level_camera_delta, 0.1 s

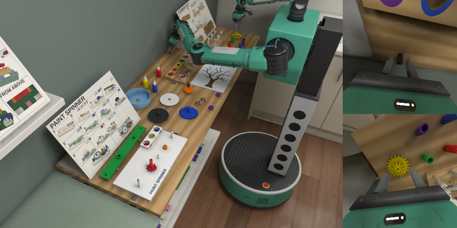R 478 975 1969, 0 100 0, -62 0 -79, 62. L -14 1020 1742, -35 92 17, -44 0 -90, 35. Base. Camera 1050, 0 68 73, 100 0 0

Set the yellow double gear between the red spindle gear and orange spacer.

R500500500 L500504501500500500500 B500500500
